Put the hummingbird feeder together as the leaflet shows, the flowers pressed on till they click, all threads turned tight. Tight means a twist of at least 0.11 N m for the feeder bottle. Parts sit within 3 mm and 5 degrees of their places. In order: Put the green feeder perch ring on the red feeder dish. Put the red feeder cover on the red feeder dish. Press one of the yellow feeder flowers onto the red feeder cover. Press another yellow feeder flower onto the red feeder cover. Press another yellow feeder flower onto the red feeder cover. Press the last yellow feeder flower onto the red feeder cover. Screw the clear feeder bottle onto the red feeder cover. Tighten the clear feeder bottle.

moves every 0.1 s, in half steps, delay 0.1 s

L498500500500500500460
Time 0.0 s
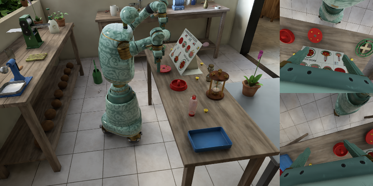C536 R520652531499600499494501600110e539623597 L540634644500600499493501600110e520597712

L501506513500496500460
R498498500 L503518530500492500460
R498498501 L508534553500486500460
L511548575500480500460
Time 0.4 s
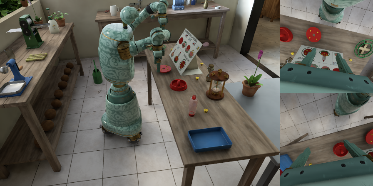C536 R520652531499600499494501600110e539623597 L540636648500600499489501599051e521599715

L514556588500476500486
L515558592500474500500
L514558590502474500500
L514558590502474500500
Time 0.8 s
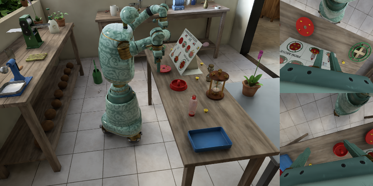C536 R520652531499600499494501600110e539623597 L544648666500600499472501596022e520607731

L514560590500474500500
L513560592500474500500
L515560592502474500500
L513558592502474500500
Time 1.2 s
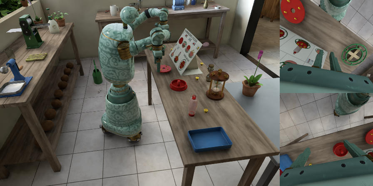C536 R520652531499600499494501600110e539623597 L547661685500600499455501589022e515616747

L514558590500474500500
L514560590500474500500
L515558590502474499500
L515558592502474499500
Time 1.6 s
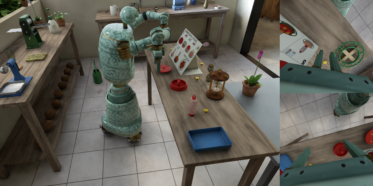C536 R520652531499600499494501600110e539623597 L550674704500600499439501579022e507624759

L514558590502476500500
L512556587500476500500
L509548572500480500500
L508534551500486498500
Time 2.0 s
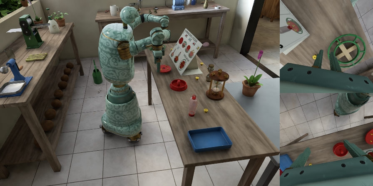C536 R520652531499600499494501600110e539623597 L553686722500600499426500567022e498632767

L505518530502492499500
L503508515502494500500
L501502504
hold
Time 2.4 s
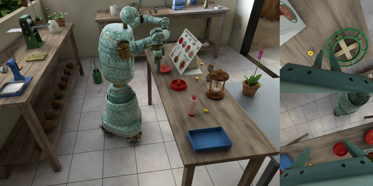C536 R520652531499600499494501600110e539623597 L554690728500600500422500562022e495634769

hold
L498498500
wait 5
L498498500
hold
hold
L498502500
L498522500
L496544499
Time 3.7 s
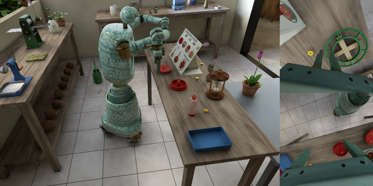C536 R520652531499600499494501600110e539623597 L554690728500600500422500562022e495634770

L496560499
L498562500
L498552500
L500534500
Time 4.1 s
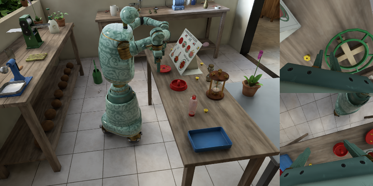C536 R520652531499600499494501600110e539623597 L554701728499600500422499562022e496639770

L500516500
L498504500
hold
L498498500500502500493
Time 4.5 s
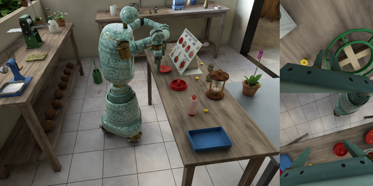C536 R520652531499600499494501600110e539623597 L554706728500600500422500562022e496641770

L500498500
L500498500500500500494
hold
L498500500500500498497
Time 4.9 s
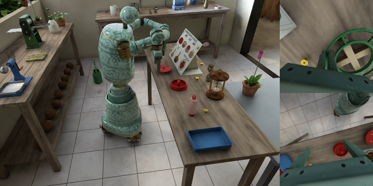C536 R520652531499600499494501600110e539623597 L554706728499600500422500563008e496641770

hold
L500500500500500500500
hold
L500498500500500500497
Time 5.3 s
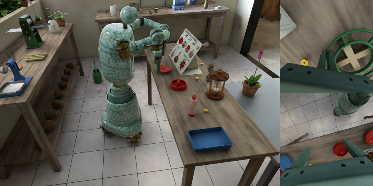C536 R520652531499600499494501600110e539623597 L554706728500600500422500563007e496641770

hold
hold
L498484500
L499466498500498500500
L502448482500494500500
